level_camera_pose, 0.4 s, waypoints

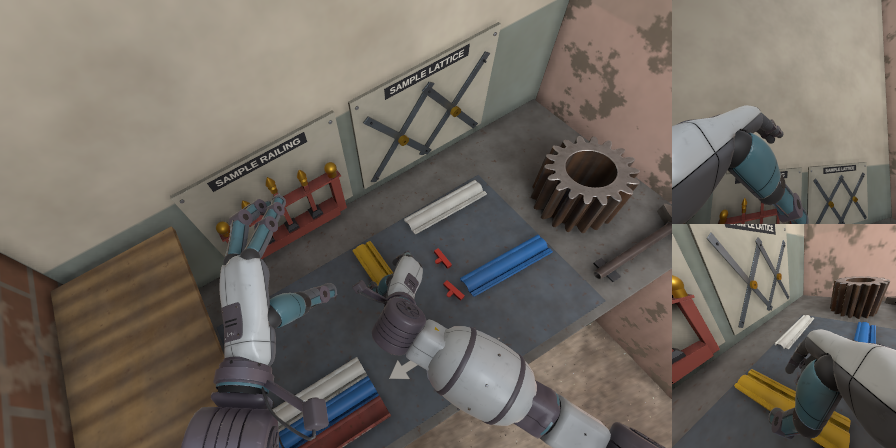R -28 950 406, -42 81 40, 71 2 70, 43, tips 21 15 149, 21 101 150, 9 54 93. L -131 490 252, 38 54 75, 43 62 -66, 119, tips 21 14 152, 30 -130 154, 6 -130 154. Camera 1017, -14 85 50, 99 16 0
R493738352458581540571502570043t500500500i500500500m500500500 L467622313538554575543562434119t500500500i500500500m500500500

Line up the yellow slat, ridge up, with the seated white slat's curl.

R493737352451587509521502598042t500501500 L467623313537554575543562434119
